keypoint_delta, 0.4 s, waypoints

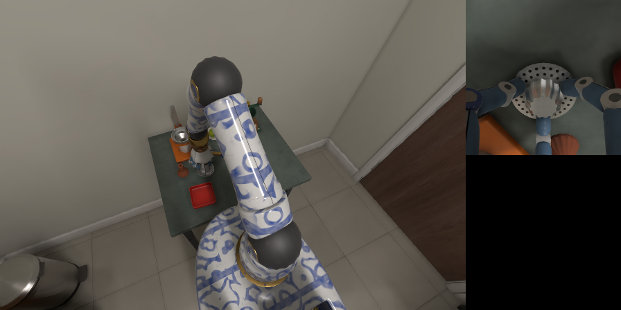R -124 764 471, 0 100 0, -60 0 -80, 44, tips 0 -31 146, 26 15 146, -26 15 146. Base. Head -24 55. Camera 781, 0 82 58, 100 0 0

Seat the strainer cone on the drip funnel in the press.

R500497500488499484511499516t500510497i489494496m511494496 B500500500 E501500
